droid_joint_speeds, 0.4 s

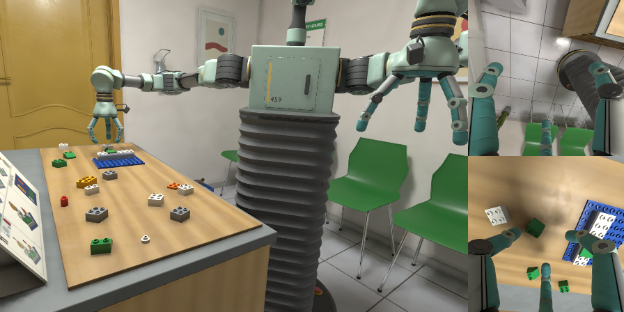R joints 105 127 -100 91 -135 113 76, 67 -711 76, 0 1 -100, 85 52 1, 79, tips 0 -54 147, 38 22 147, -39 22 147. L joints 104 44 -87 102 -121 124 -74, 481 226 249, 0 0 -100, 0 -100 0, 142, tips 0 82 147, 71 -41 147, -71 -41 147. Torso joints 337. Base. Camera 1025 23 298, -95 -20 -23, -22 97 6

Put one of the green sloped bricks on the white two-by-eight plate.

[0.11, 0.03, -0.13, -0.05, -0.02, -0.10, 0.09, 0.64, 0.000, 0.034, 0.000, -0.016, -0.008, 0.000, 0.016, -0.009, 0.000, -0.01, 0.00, 0.00, 0.00, 0.00, -0.01, 0.00, 0.00, 0.000, 0.000, 0.000, 0.000, 0.000, 0.000, 0.000, 0.000, 0.000, 0.003, 0.000, 0.000, 0.000]
